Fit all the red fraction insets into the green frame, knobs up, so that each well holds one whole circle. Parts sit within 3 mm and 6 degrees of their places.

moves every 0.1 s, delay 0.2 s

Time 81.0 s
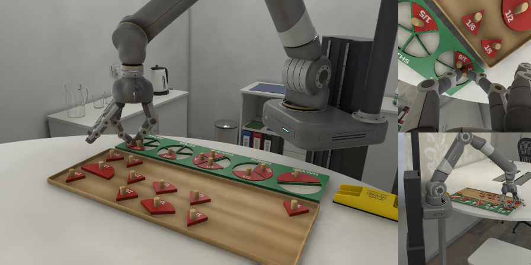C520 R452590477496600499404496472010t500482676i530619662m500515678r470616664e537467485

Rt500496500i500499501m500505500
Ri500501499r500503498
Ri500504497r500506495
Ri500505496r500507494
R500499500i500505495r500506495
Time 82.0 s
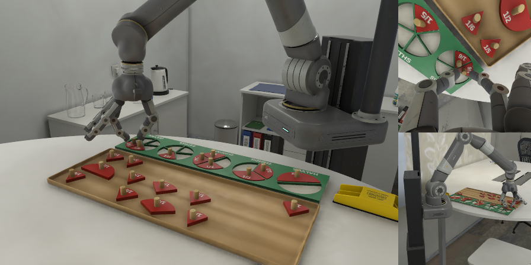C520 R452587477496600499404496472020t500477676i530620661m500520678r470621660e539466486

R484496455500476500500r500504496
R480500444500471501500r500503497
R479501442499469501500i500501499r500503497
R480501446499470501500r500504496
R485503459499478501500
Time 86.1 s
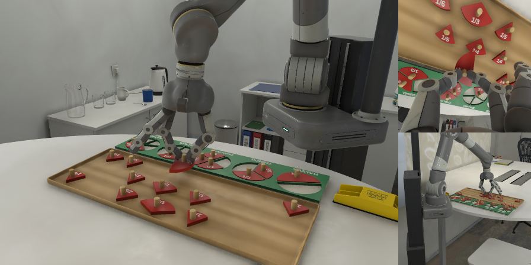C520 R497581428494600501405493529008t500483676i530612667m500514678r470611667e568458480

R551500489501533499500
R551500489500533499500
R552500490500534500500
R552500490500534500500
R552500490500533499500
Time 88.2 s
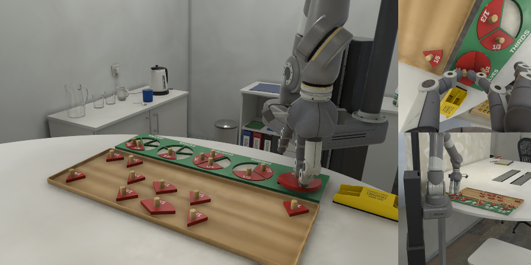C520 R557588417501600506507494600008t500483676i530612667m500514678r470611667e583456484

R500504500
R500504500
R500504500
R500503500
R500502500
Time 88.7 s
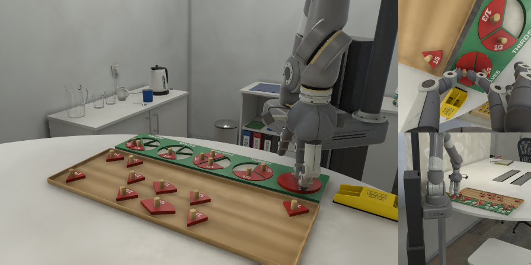C520 R557590417501600506507494600008t500483676i530612667m500514678r470611667e583456483

hold
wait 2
Rt500502499m500498499
Rt500499500m500499500
Rt500498500m500502500
Rt500497500m500503500
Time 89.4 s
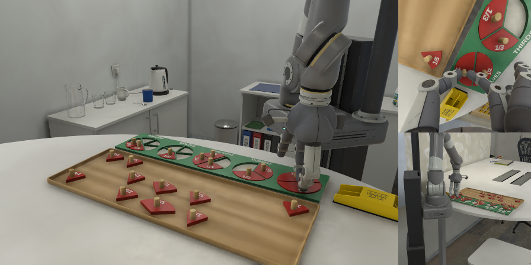C520 R557590416501600506507494600009t500483676i530612667m500515678r470611667e583456482

Rt500496500m500504500
Rt500496500i500504497m500504500r500504497
Ri500508494m500503500r500508494
Ri500510492r500510492
Ri500508493r500509493
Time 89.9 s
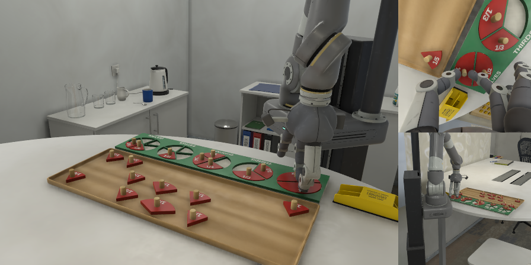C520 R557590416501600506507494600018t500478676i530613666m500519678r470613666e583456482

Ri500506495r500506495
R500499500
R500495500
R499490500r500501499
R498485500499501500500
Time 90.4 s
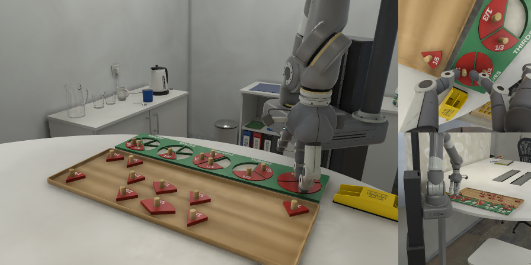C520 R557590416501600506507494600020t500477676i530624657m500520678r470624658e583456483

R489485499500503500500
R472491496500506500500e499503493
R458496492500510500500
R450499490501512500500
R446500491501513500500
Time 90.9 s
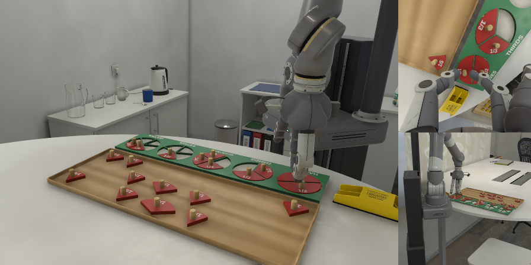C520 R548583415501600505514495599020t500477676i530624657m500520678r470624657e582456482

R445500491500513500500
R445500491500513500500
R444500491500513501500
R447501491499513501500
R451501491499512501500
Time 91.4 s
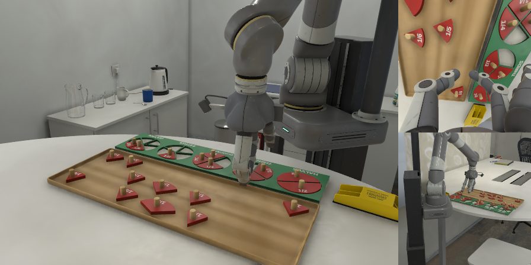C520 R518583410503600506538493592020t500477676i530624657m500520678r470624657e573464465

R462502494500509501500
R479505497500505501500
R492506499499502501500
R498503500
hold
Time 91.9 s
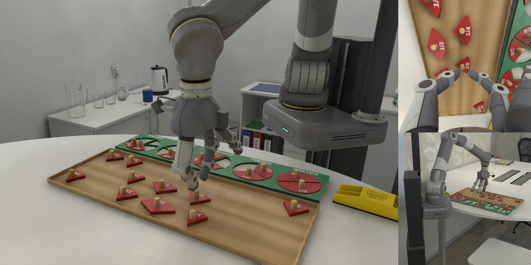C520 R498585406504600506553493584020t500477676i530624657m500520678r470624657e566471456

hold
R500505500
R500509500500501500500t500501500m500499500
R499511500t500502499i500498502m500498499r500498502
R500511500t500501500i500501500m500499500r500501500
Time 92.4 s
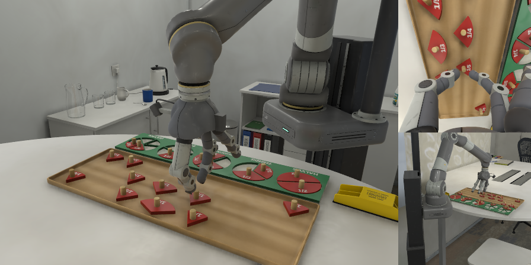C520 R498587406503600505554494584020t500477676i530624657m500520678r470624657e565472455

R500508500t500502499i500498501m500498499r500498501
R500504501t500503500i500501499m500497500r500501499
Rt500505500m500496500
hold
Rt500505500m500496500
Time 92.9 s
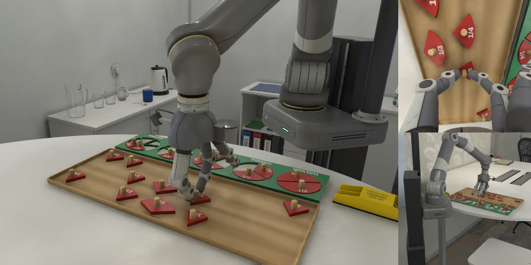C520 R498591406503600505554494584015t500480676i530621660m500517678r470621660e565473453

Rt500505500m500496500
Rt500501499i500502498m500498499r500502498
R500499500t500500499i500501499r500501499
R500495500i500499500
R500490500r500501499
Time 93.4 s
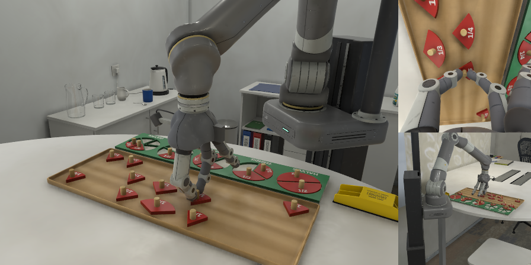C520 R498591406503600505554494584009t500483676i530622660m500515678r470621660e565473453

R500482503500498500500
R498476508500493500500i500503497m500499500r500501499
R493481521500482500500
R488490533500470500500i500505496
R486496540500463500500
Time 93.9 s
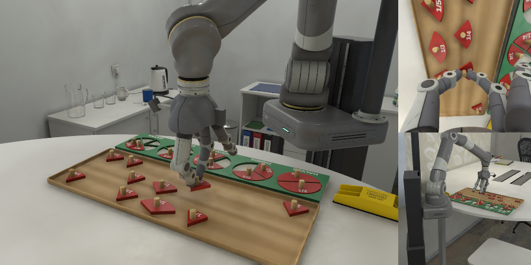C520 R496582411502600505542494591010t500482676i530616664m500515678r470619662e565468460

R485499544501460500500
R485500544501459500500
R485499544501459499500
R485499544501460499500
R485500544500460500500
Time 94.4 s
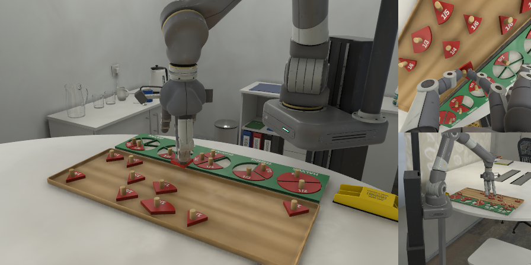C520 R488581434498600506467494594010t500482675i530621660m500515678r470618663e561461475

R486500543500460500500
R486500543500461500500
R486500541500462500500
R487500539501465500500
R491502527501475500500
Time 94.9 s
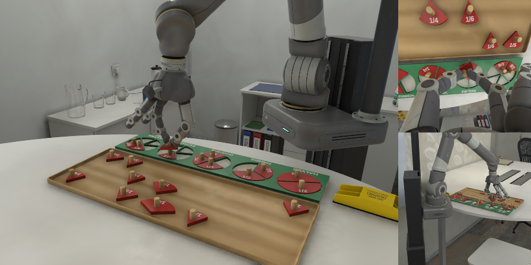C520 R479581458495600502410494544010t500482675i530621660m500515678r470618663e559458489

R495507514501487500500
R498511505501495500500t500501500
R499514501
R500511501500500501500
R500506500
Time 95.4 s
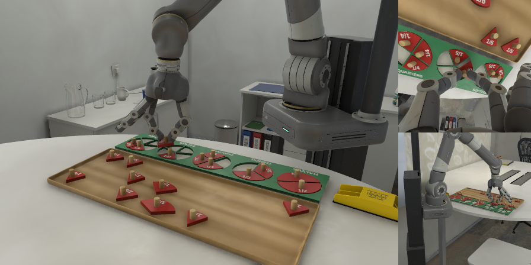C520 R477586466494600502402494520010t500482676i530621660m500515678r470618663e556458490

R501503500m500498499
hold
hold
hold
R500499499
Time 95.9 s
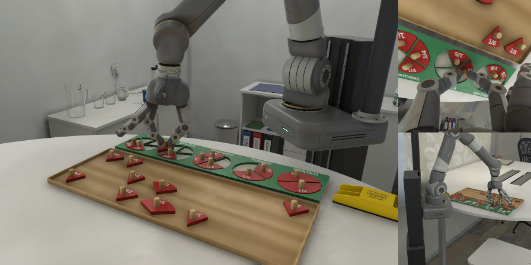C520 R477588466494600502402493520009t500482676i530621660m500515678r470618663e556458490

R500500498501500501500
R500501498501500502500
R501501499
R501501500
R500502500
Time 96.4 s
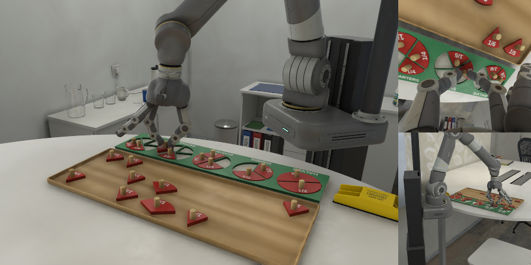C520 R477588466492600502402491520009t500482676i530621660m500515678r470618663e556458489

R500504500
R500505500
R500504500
hold
hold
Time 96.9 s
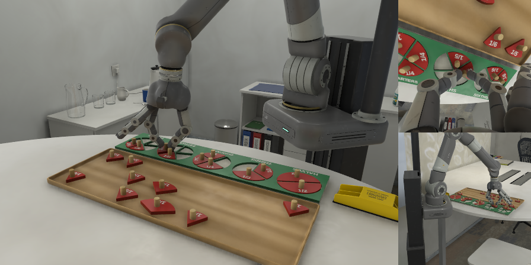C520 R477590466492600502402491520009t500482676i530621660m500515678r470618663e555459488

hold
Rm500499500r500502499
R500501500t500500499m500499500r500501500
Rt500498500m500502500
Rt500497500m500503500
Rt500496500m500504500r500499501
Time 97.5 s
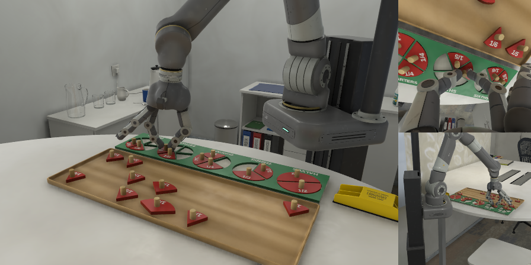C520 R477590466492600502402491520010t500482675i530621660m500515678r470620662e555459488

Rt500496500i500501499r500501499
Ri500502498m500503500r500504497
Ri500503497r500505496
R500498501r500505495
R500494501i500505496r500503497
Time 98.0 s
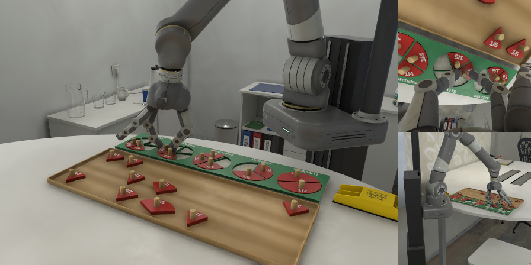C520 R477590466492600502402491520019t500478676i530621661m500520678r470620661e555459488

R500490499500499500500r500503497
R500486497
R496486488500493500500i500501499
R491490474500484499500r500505496
R487496461500477499500
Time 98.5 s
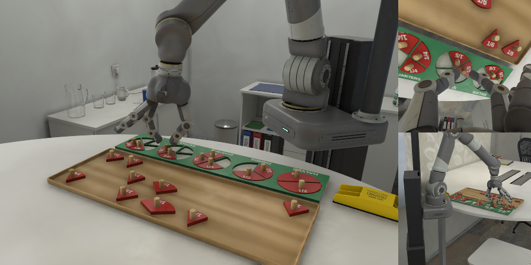C520 R476584463491600502401491515020t500477676i530625657m500520678r470621660e557458490

R484499452500471499500e484511478
R483500449500469500500r500501499
R483500448500469500500
R483500448500469499500
R482501448499469499500
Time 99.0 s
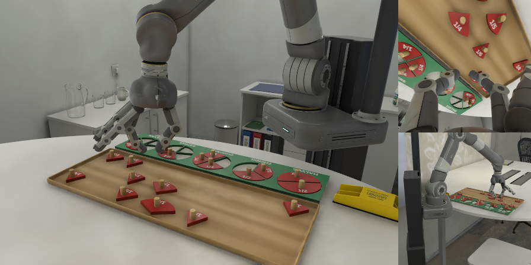C520 R468583437493600498408493461020t500477676i530625657m500520678r470625657e548464479

R483501450499470500500
R485501453499471500500
R488502464499478500500
R493505480499488500500
R497505493499495501500
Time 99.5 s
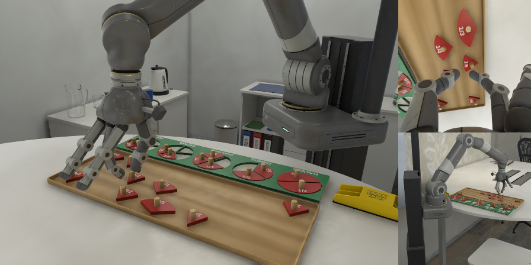C520 R460584413497600496439495421020t500477676i530625657m500521678r470625657e537474470

R500503499
R501502500
R500501500
hold
hold
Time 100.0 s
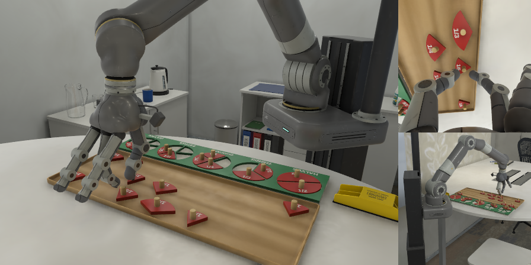C520 R459586409496600495445494417020t500477676i530625657m500521678r470625657e534477467

hold
R499504500
R499509500
R500511501t500501500i500498502m500498500r500498502
R500511501t500502500i500500499r500499500
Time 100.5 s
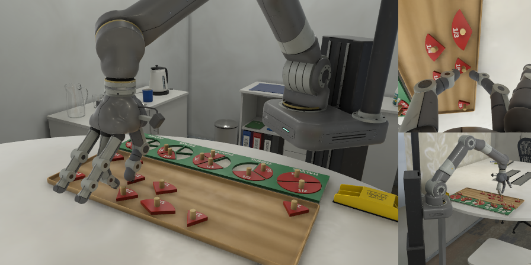C520 R458587409496600495445493417020t500477676i530625657m500521678r470625657e533478467

R500508500t500501500i500499501r500498501
R500504500t500502500i500501499m500497500r500500499
R500501500t500504500m500496500
Rm500495500
Rt500504500i500502498m500495500
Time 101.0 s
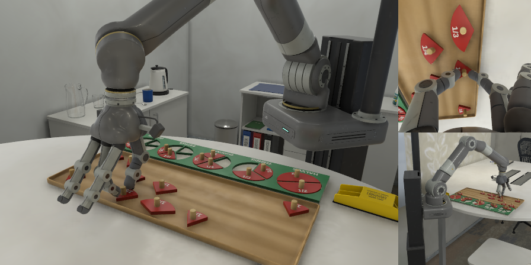C520 R458591409496600495445494417016t500479676i530623659m500518678r470619662e532479466

Rt500504500m500495500
Rt500501500i500501499m500498499r500505495
R500499500i500500499m500499499r500504496
R500495500i500499500r500503497
R500489501r500503497
R502481504
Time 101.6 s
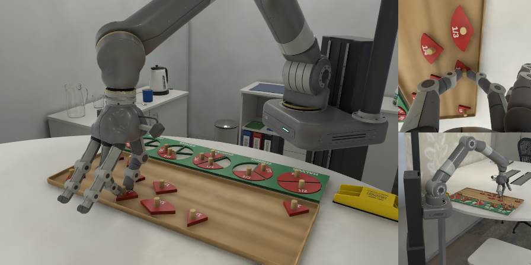C520 R458591409496600495445494417010t500482676i530621661m500515678r470618662e532479466

R504477509500502499500r500504496
R512482523500507499500i500505496
R520490538500511500500r500505496
R525495548500512500500m500498499
R527498551501513500500
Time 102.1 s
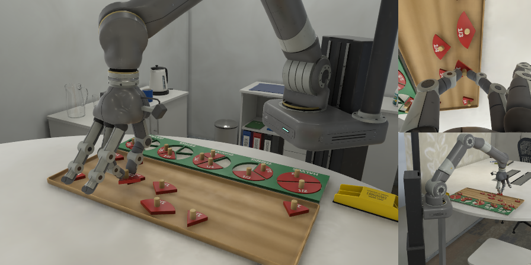C520 R462582416496600495439493421010t500482676i530618663m500515678r470616664e540470474

R527500551501514499500
R527500550501514499500m500498500
R527500551501514499500
R527500551501514499500
R526500548500513499500
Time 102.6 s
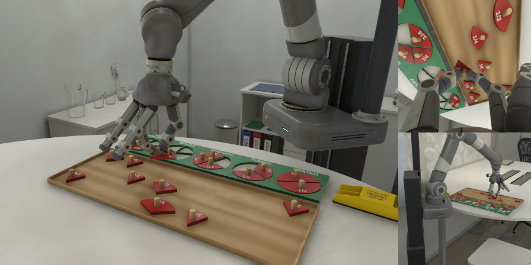C520 R477581445494600496421493439010t500482676i530621660m500515678r470621660e555458490

R523500544500512499500
R516503531501508499500
R508507516502504499500t500502499
R502512505
R499515500501501500500
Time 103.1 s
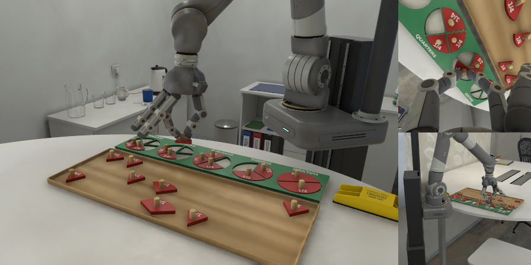C520 R489582467494600496410493457010t500482676i530621660m500514678r470621660e566454500

R500511500
R500506500
hold
R500501500
hold
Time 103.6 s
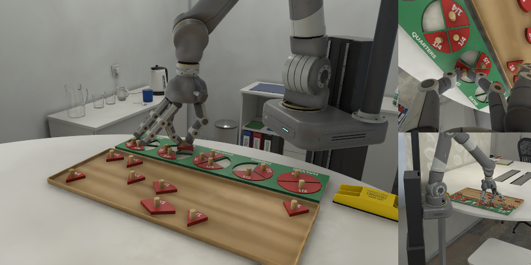C520 R489588468494600498409494458009t500482676i530621660m500515678r470621660e563455498

hold
R500500501499500501500
R500501501498500502500
R500502501
R500502500
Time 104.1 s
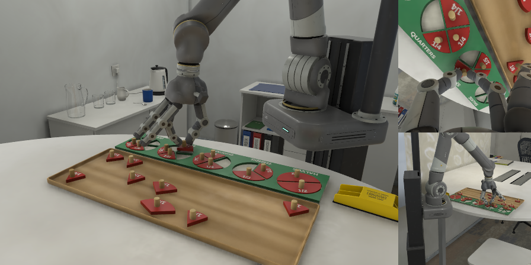C520 R489588468493600496409492459009t500482676i530621660m500515678r470621660e563455499

R500504499
R500505500
hold
R500502500
hold
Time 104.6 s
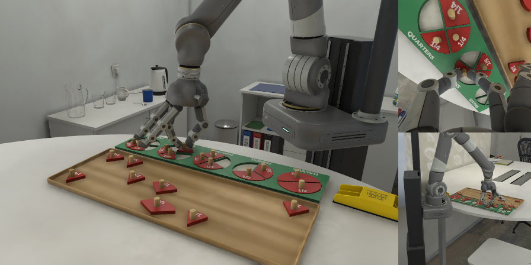C520 R489590468493600496409492459009t500482676i530621660m500515678r470621660e562455498

hold
hold
hold
Rt500501500m500499500
Rt500501500m500499500
Rt500498500m500502500
